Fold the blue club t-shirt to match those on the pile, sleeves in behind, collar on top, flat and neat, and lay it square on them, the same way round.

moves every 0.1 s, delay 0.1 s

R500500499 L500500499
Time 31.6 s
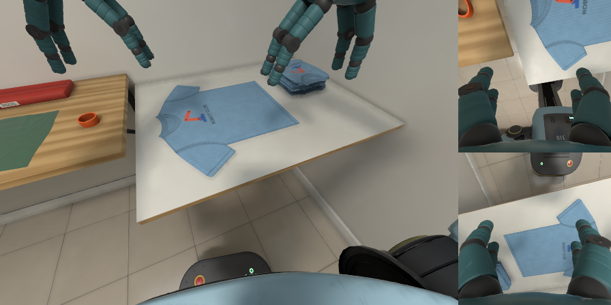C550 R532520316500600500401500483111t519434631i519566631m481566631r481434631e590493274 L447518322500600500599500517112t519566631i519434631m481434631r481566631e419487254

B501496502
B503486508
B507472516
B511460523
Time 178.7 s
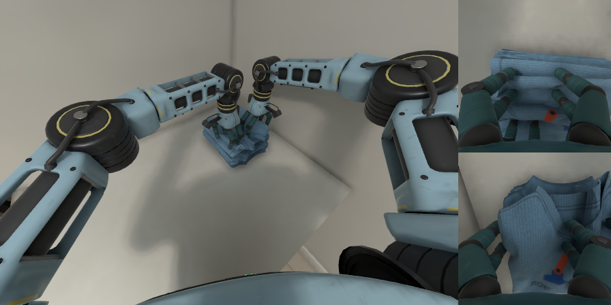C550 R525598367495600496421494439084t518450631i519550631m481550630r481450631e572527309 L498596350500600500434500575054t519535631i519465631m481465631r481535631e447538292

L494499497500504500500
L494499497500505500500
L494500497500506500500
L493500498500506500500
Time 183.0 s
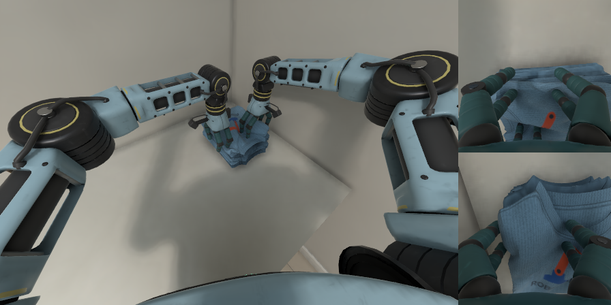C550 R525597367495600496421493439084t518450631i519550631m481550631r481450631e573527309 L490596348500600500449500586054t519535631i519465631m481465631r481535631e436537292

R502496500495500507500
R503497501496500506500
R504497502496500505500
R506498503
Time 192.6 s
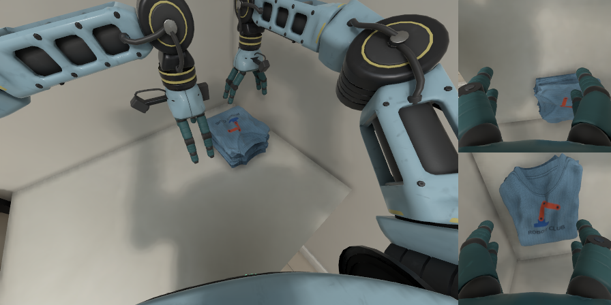C550 R514562372500600500410500457111t518434631i519566631m481566631r481434631e554517307 L478560317500600500456500590112t519566631i519434631m481434631r481566631e412519281

R500496499
hold
hold
R501499498
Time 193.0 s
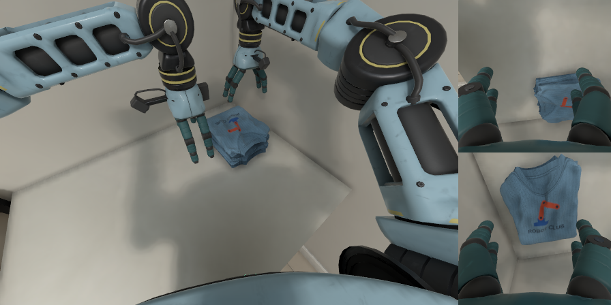C550 R513560372500600500410500457111t518434631i519566631m481566631r481434631e553517307 L478560317500600500456500590112t519566631i519434631m481434631r481566631e412519281

hold
hold
hold
B497500500
B487500500
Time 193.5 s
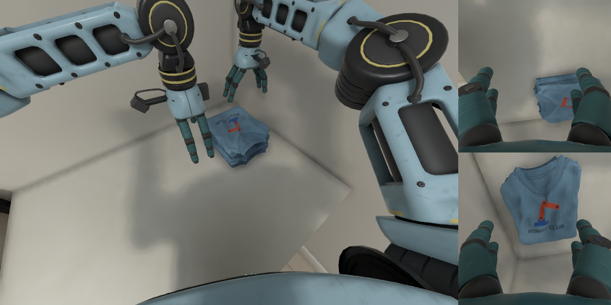C550 R514560372500600500410500457111t518434631i519566631m481566631r481434631e553517307 L478560317500600500456500590112t519566631i519434631m481434631r481566631e412519281

B472500500
B459500500
B449500500
B443500500
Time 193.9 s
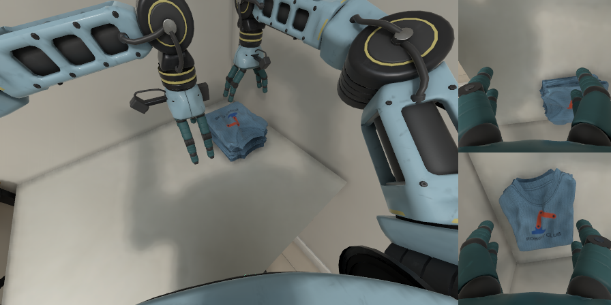C550 R514560371500600500410500457111t518434631i519566631m481566631r481434631e554516305 L478560316500600500456500590112t519566631i519434631m481434631r481566631e412519279

B442500501
B444500501
B449500500
R500501500 B458500500
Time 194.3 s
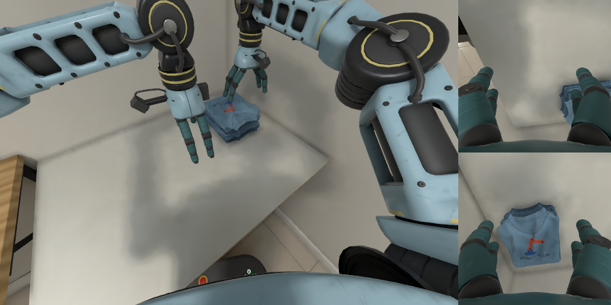C550 R514560372500600500410500457111t518434631i519566631m481566631r481434631e553517307 L478560317500600500456500590112t519566631i519434631m481434631r481566631e412519281

B471500500
B485500500
hold
hold
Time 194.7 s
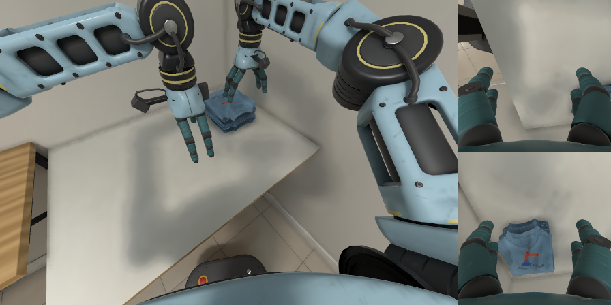C550 R514560373500600500410500457111t518434631i519566631m481566631r481434631e552517309 L478560318500600500456500590112t519566631i519434631m481434631r481566631e412520283

hold
hold
hold
hold
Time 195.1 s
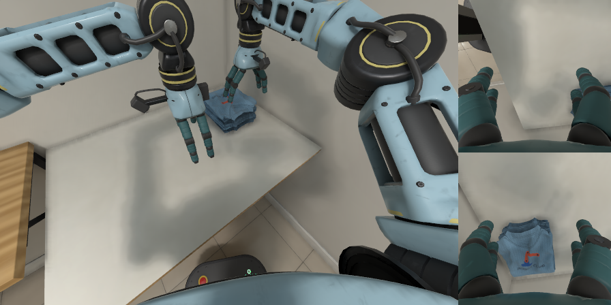C550 R514561372500600500410500457111t518434631i519566631m481566631r481434631e553517306 L478561317500600500456500590112t519566631i519434631m481434631r481566631e412519281

hold
hold
hold
hold
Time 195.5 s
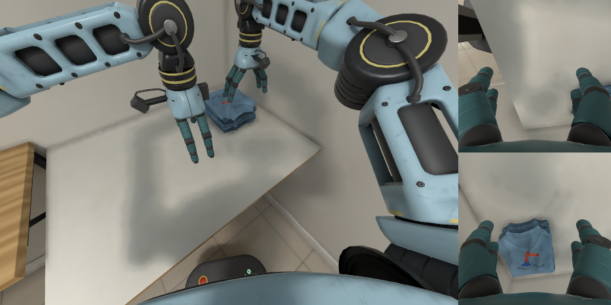C550 R514560372500600500410500457111t518434631i519566631m481566631r481434631e553517306 L478560317500600500456500590112t519566631i519434631m481434631r481566631e412519281

hold
hold
hold
hold
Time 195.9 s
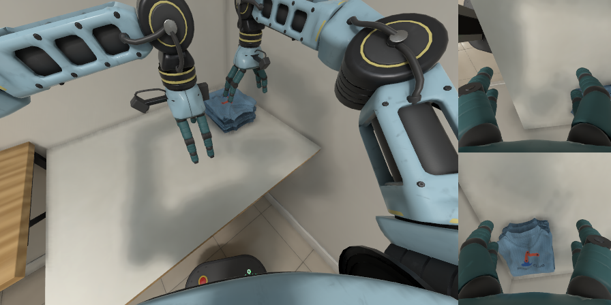C550 R514560372500600500410500457111t518434631i519566631m481566631r481434631e553517307 L478560317500600500456500590112t519566631i519434631m481434631r481566631e412519281

hold
hold
hold
hold
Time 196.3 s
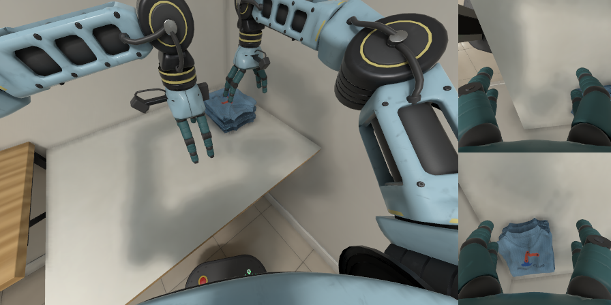C550 R514560372500600500410500457111t518434631i519566631m481566631r481434631e553517307 L478560317500600500456500590112t519566631i519434631m481434631r481566631e412519281

hold
hold
hold
hold
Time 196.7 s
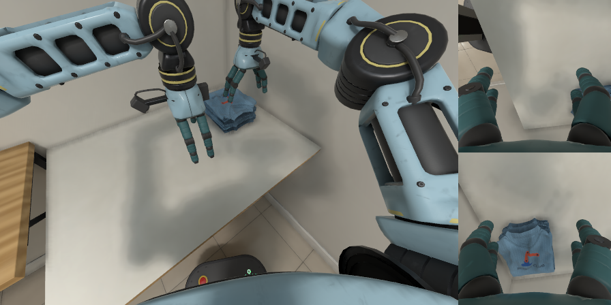C550 R514560372500600500410500457111t518434631i519566631m481566631r481434631e553517307 L478560317500600500456500590112t519566631i519434631m481434631r481566631e412519281

done
